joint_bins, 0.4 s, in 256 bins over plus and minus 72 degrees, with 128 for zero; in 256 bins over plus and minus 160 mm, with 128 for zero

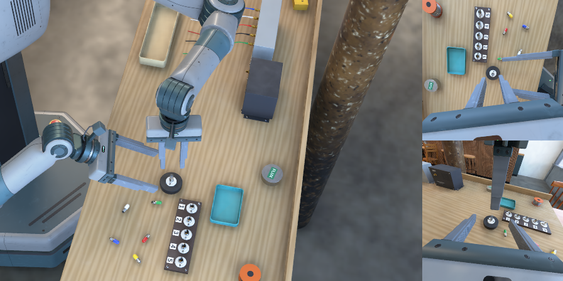R joints 32 19 -47 125 -155 69 19, 588 63 78, 59 63 -50, 73 -68 0, 96. L joints 82 28 -78 99 -98 97 -151, 622 100 116, 5 -3 -100, -65 -76 -1, 37. Torso joints 702. Camera 1249 -571 1632, -33 44 -84, 71 70 8

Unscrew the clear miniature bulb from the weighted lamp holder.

127 128 128 127 127 127 127 191 128 127 127 126 129 128 121 67 128
